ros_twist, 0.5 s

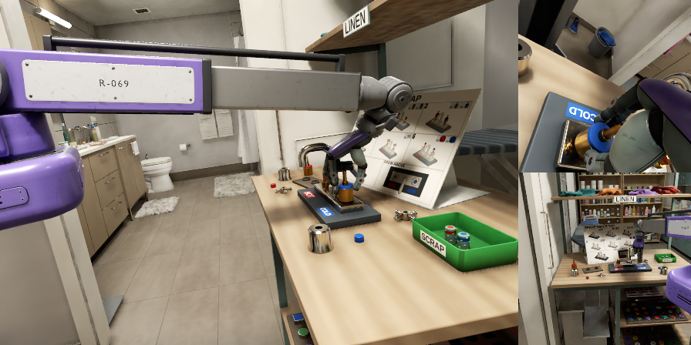R 688 -118 80, 0 2 -100, -73 68 1, 30, tips 16 23 123, 24 69 124, 7 69 123, -9 32 78, -18 32 70. Base. Camera 180 -666 304, 45 87 -22, 87 -48 -13

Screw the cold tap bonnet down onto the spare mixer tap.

twist: {linear: {x: 0.000, y: -0.001, z: 0.000}, angular: {x: 0.00, y: 0.01, z: 0.03}}
gripper: {position: 0.012}
thumb: {thumb_x: 0.008, thumb_y: 0.064, thumb_z: -0.025}
index: {index_x: -0.004, index_y: -0.039, index_z: -0.011}
middle: {middle_x: -0.002, middle_y: -0.031, middle_z: -0.013}
ring: {ring_x: 0.001, ring_y: -0.002, ring_z: -0.010}
little: {little_x: 0.005, little_y: -0.002, little_z: -0.014}
cmd_vel: {linear: {x: 0.000, y: 0.000}, angular: {z: 0.000}}
